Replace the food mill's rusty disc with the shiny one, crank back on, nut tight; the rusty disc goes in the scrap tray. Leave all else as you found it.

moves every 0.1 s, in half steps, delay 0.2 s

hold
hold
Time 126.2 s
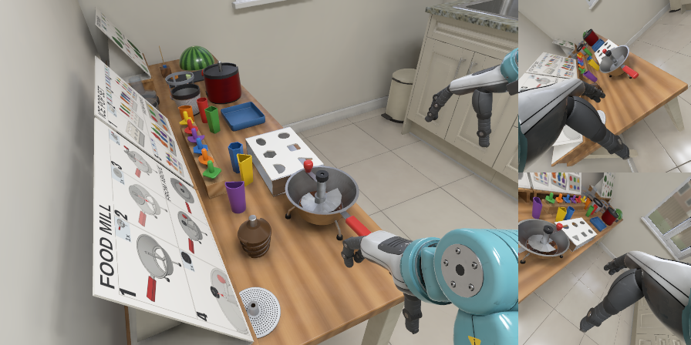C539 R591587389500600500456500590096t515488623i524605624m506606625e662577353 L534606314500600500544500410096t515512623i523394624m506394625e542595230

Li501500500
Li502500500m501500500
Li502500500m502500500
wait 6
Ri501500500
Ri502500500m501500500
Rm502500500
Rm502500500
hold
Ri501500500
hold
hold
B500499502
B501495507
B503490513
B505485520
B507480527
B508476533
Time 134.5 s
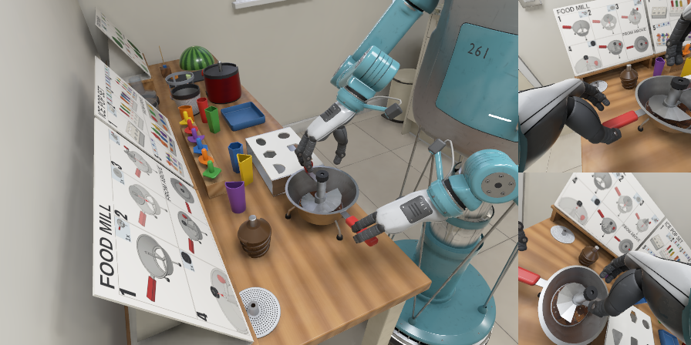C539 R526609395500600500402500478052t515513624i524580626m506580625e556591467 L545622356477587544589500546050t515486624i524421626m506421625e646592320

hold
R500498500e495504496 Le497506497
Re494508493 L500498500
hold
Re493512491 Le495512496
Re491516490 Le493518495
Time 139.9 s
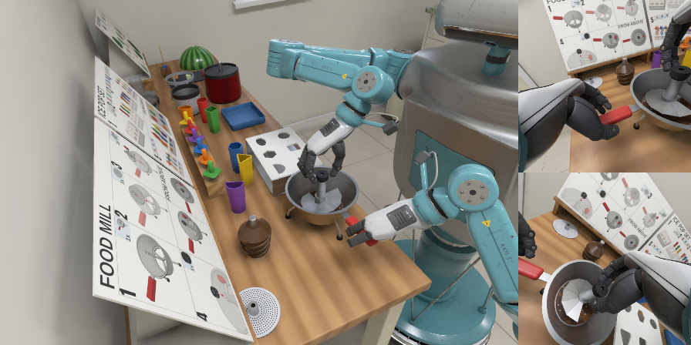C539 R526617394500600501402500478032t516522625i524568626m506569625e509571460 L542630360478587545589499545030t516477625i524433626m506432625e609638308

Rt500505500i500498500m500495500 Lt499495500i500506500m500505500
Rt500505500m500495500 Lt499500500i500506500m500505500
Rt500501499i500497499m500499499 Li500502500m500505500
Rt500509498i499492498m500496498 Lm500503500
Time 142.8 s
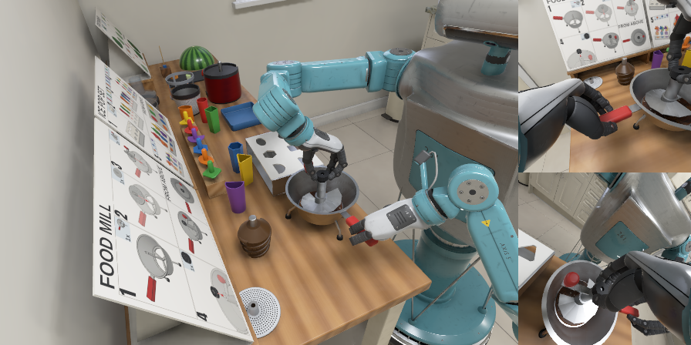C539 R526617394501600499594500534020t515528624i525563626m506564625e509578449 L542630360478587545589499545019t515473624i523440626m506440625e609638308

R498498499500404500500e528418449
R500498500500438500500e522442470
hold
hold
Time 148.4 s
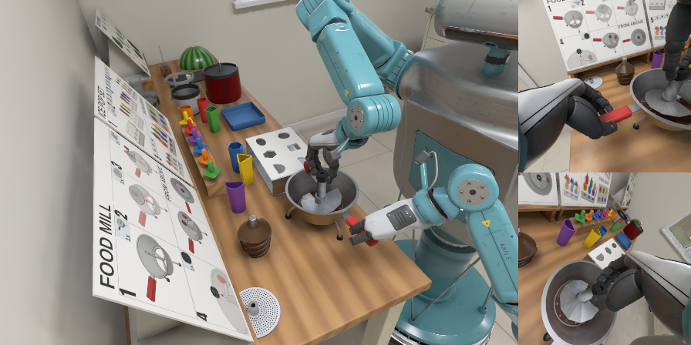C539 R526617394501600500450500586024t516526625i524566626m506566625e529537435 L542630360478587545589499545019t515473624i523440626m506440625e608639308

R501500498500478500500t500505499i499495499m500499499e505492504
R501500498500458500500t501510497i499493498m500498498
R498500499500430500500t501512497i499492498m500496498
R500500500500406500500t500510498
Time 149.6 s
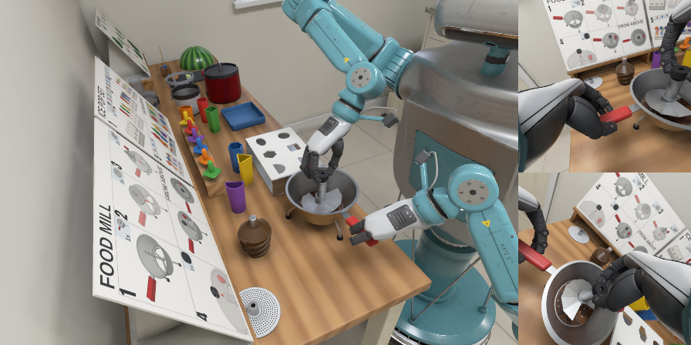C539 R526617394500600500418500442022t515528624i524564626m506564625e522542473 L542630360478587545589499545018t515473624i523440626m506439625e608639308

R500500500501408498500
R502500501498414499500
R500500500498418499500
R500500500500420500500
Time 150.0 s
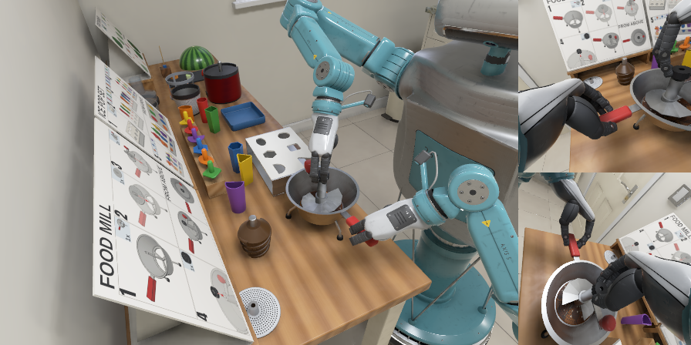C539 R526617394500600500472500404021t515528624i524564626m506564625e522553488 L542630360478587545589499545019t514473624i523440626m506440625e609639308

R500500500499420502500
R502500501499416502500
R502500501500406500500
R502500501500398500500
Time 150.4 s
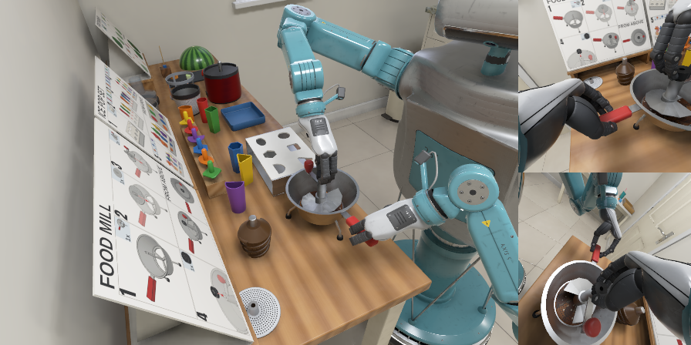C539 R526617394500600500530500405021t515528624i524564626m506564625e518562487 L542630360478587545589499545018t514473624i523440626m506439625e608639308

R502500501500394500500e469524424
R502500501500392500500
R500500500500392500500e480508402
R499500502500392500500
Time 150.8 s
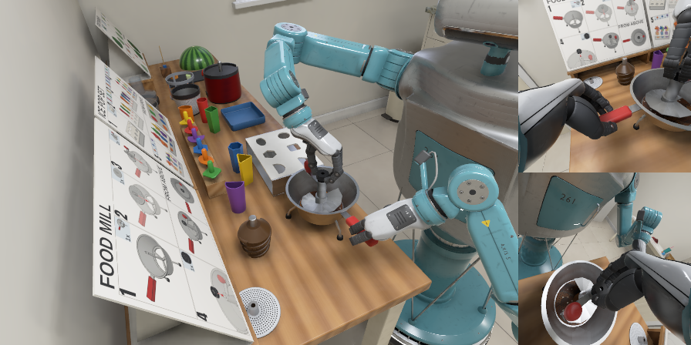C539 R526617394500600500587500451021t515527624i524564626m506564625e511568473 L542630360478587545589499545018t515473624i523440626m506439625e608639308

R500500500501392503500
R499500502501392503500e502498406
R499500502499392502500
R500500500499392502500e516472425
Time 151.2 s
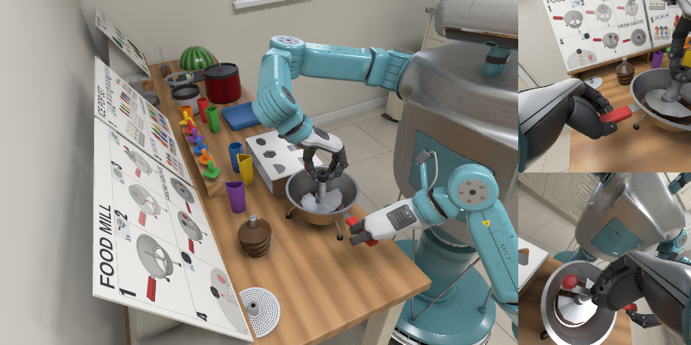C539 R526617394501600499596500527021t516527624i524564626m506564625e510570453 L542630360478587545589499545018t514473624i523440626m506439625e608639308

R500500500502392501500e528442433
R500500500502410501500e531432452
R498500499500450500500
R497500501500484500500
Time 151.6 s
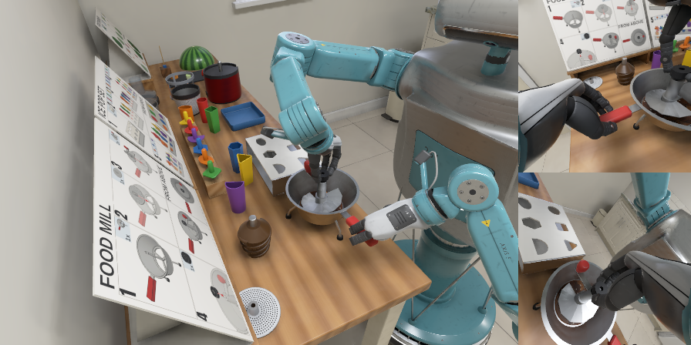C539 R526617394501600500553500585021t516527624i524564626m506564625e514560439 L542630360478587545589499545018t515473624i523440626m506439625e609638308

hold
hold
Rt501508498i499495498m500497498
R500500500499504502500t500501500i500499500m500499500
R500500500499514502500t500499500i500501500m500501500
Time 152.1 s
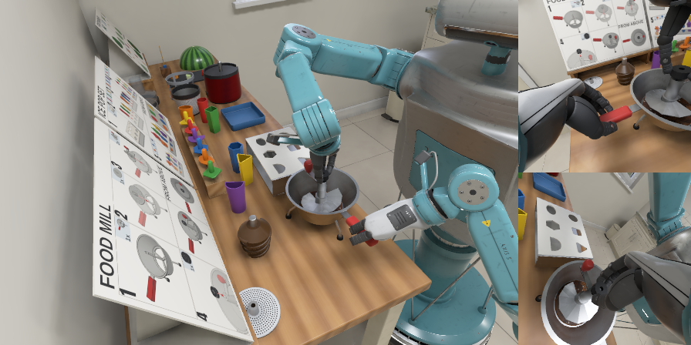C539 R526617394501600500546499589022t515527624i524564626m506564625e515559438 L542630360478587545589499545018t515473624i523440626m506439625e609639308

R500500500500528500500t500499500i500501500m500501500e498498512
R498500499500548500500t500498500i500502500m500502500
R498500499500568500500t500498500i500503500m500503500e493498536
R500500500498590499500t500493500i499510499m500507500
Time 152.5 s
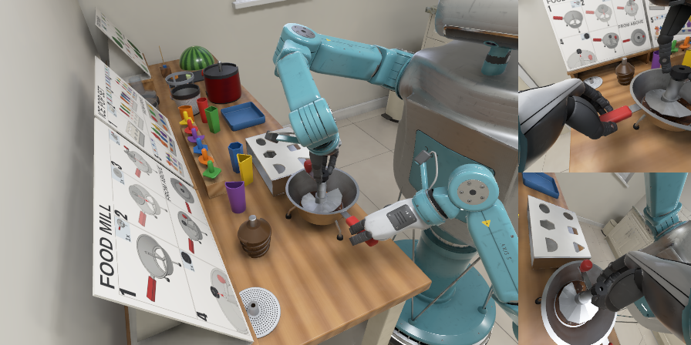C539 R526617394500600500558500581025t515525625i524566626m506566625e514559441 L542630360478587545589499545018t515473624i523440626m506439625e608639308

R500500500498604499500t500496500i499507499m500507500e490496571
R499500502500610500500m500504500
R502500501500612500500i500499500e494508599
R502500501498612499500
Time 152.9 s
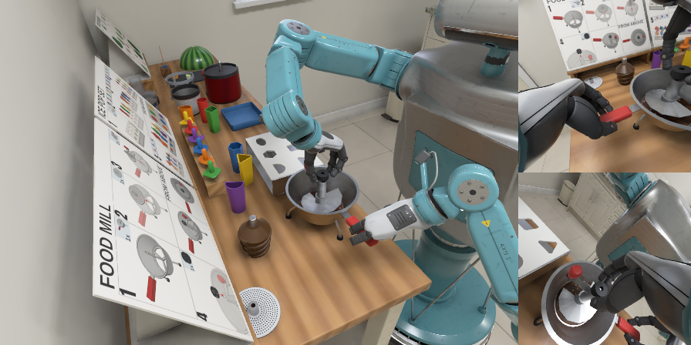C539 R526617394500600500596501528038t515520625i523574626m506573626e513559454 L542630360478587545589499545018t515473624i523440626m506439625e608639308

R500500500498612499500e513496601
R500498500498612499500
R499500502498612499500
R499500502498608499500
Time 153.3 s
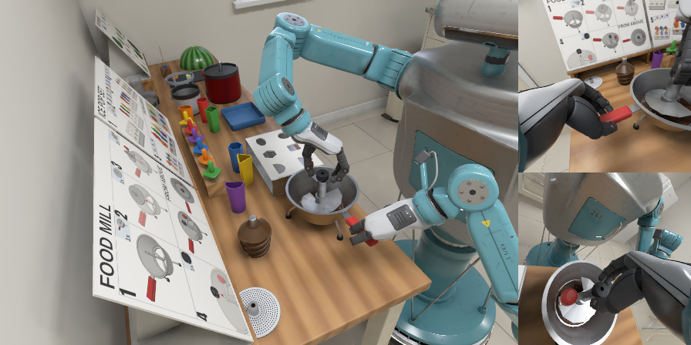C539 R526617394499600501586501449037t515520625i523573626m506573626e515558475 L542630360478587545589499545018t515473624i523440626m506439625e608639308

R502500501498602499500
R503498499498588499500
R503498499498574499500
R500498500500564500500e542430490
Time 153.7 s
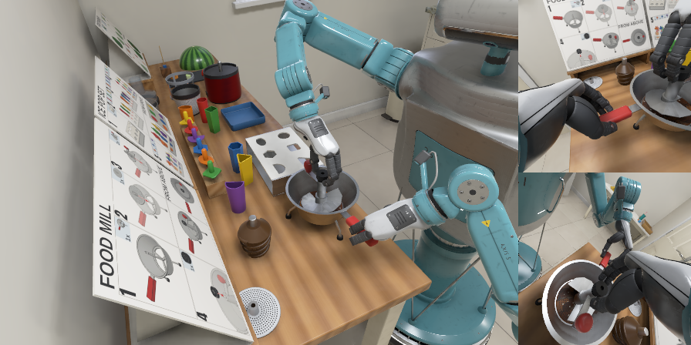C539 R526617394500600500526500404037t515520625i523573626m506573626e523549486 L542630360478587545589499545018t515473624i523440626m506439625e608639308

R502500501500562500500e534442483
R502500501500562500500e520466482
R500500500500564500500e502490484
R498500499500564500500e487506482
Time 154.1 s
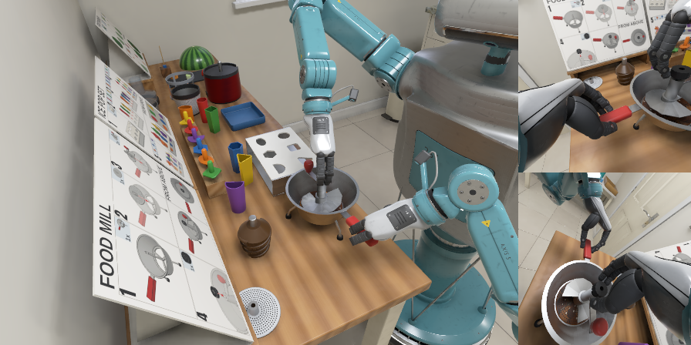C539 R526617394500600500480500402037t515520625i523573626m506573626e529538483 L542630360478587545589499545018t515473624i523440626m506439625e609638308

R499500497500576500500e474516467
R499500497500594500500e463520439
R499500497499608502500e465512407
R500498500499612502500
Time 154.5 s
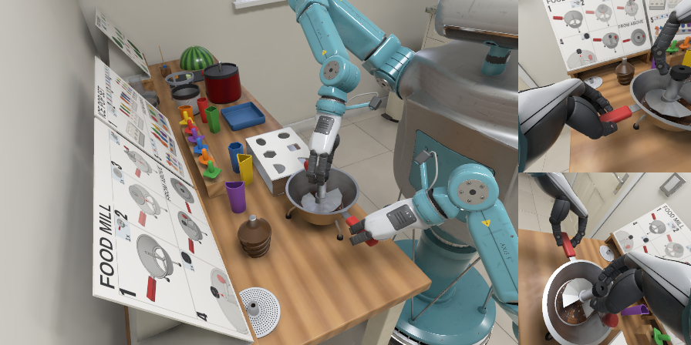C539 R526617394500600501434501425037t515520625i523573626m506573626e525540476 L542630360478587545589499545018t515473624i523440626m506439625e608639308

R502500501500614500500
R500500500500614500500
R500502500502614501500e526480392
R502500501502612501500
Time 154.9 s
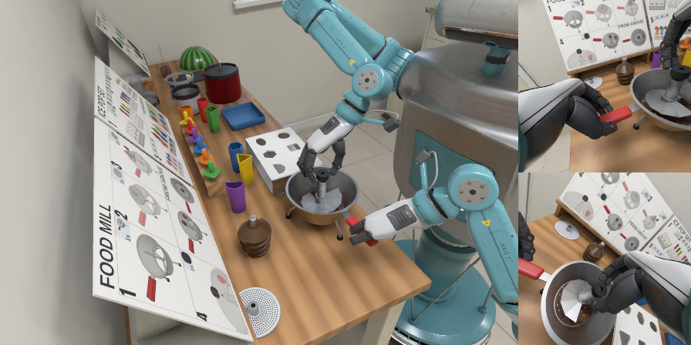C539 R526616394500600500400500496037t515520625i523573626m506573626e524537453 L542630360478587545589499545018t515473624i523440626m506439625e608639308

R503500499500612500500
R500502500500612500500e512508440
R500502500500584500500e516500459
R501500498500540500500
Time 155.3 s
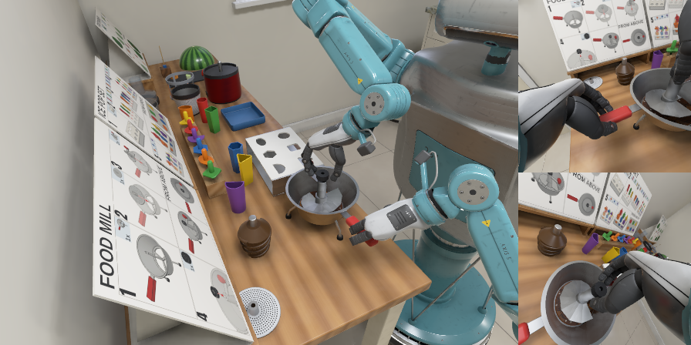C539 R526617394500600500429500570037t515520625i523573626m506573626e528537437 L542630360478587545589499545018t515473624i523440626m506439625e609638308

hold
hold
hold
hold
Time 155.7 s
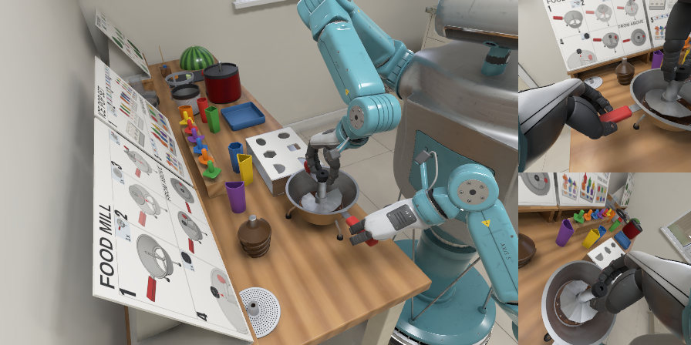C539 R526617394500600500451500587037t515520625i523573626m506573626e530537434 L542630360478587545589499545018t515473624i523440626m506439625e608639308

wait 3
R499502502500498500500t500504500i500496500m500496500
Rt500506500i500494500m500494500 Lt502475492i499513496
R500500500500498500500t500506500i500494500
R500500500500496500500t500505500i500494500m500494500
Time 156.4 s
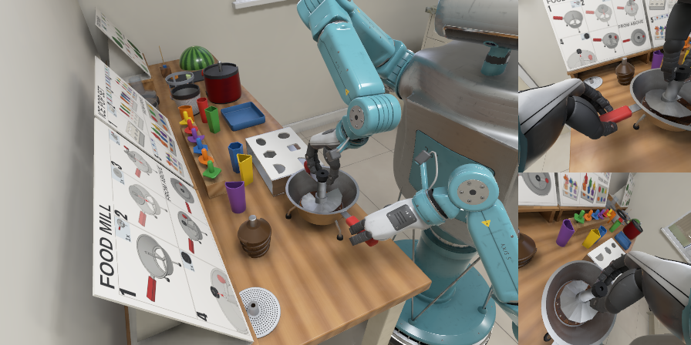C539 R526617394500600500450500587033t515522625i523570626m506571626e530537435 L542630360478587545589499545018t515473624i524440626m506439625e608639308

R500500500t500502500i500494500m500494500
R500500500500494500500t500500499i500499500m500494500
R500500500500480500500t500504499i500497499m500499499
R500500500500458500500t501510498i500495498m500498498
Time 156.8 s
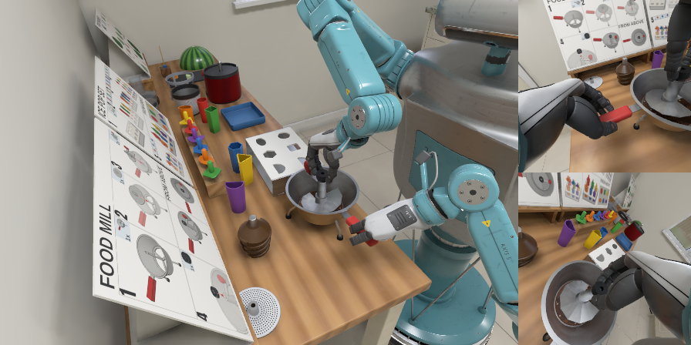C539 R526617394500600500449500586024t515526625i524565626m506564626e530537435 L542630360478587545589499545018t515473624i525440626m506440625e609639308

R500500500500430500500t500512497i499494498m500497498
R500500500500406500500m500496498
R500498500500396500500m500495498e489492567
R500498500500394500500t500512497i499493498
